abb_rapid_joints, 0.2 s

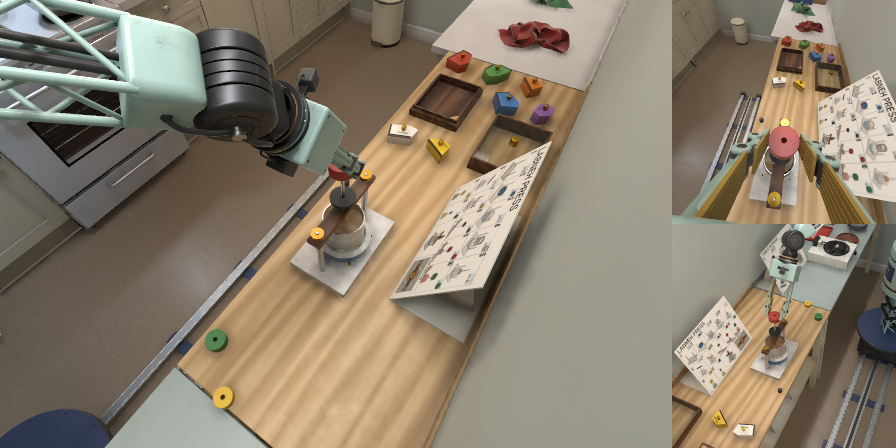R joints -29 49 68 30 36 128, 968 627 1129, 29 49 -82, 86 -51 0, 57. Torso joints 161. Base. Camera 1001 149 1626, -5 56 -83, 100 5 -3
MoveAbsJ [-28.7,48.8,68.4,30.1,35.6,128.5], vmax, fine, tool0;
g_MoveTo 56.8;
Set_torso [160.5];
Set_base [0.0,0.0,0.0];

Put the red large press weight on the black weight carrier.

MoveAbsJ [-28.6,49.7,69.3,31.4,34.3,126.8], vmax, fine, tool0;
g_MoveTo 47.9;
